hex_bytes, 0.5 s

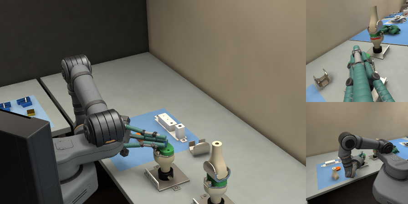R -17 929 1468, 94 -1 -34, -30 -50 -81, 15. Base. Camera 1081, -3 47 88, 100 5 0

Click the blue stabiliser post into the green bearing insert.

7CC7DF7FD800800800EF4800800800
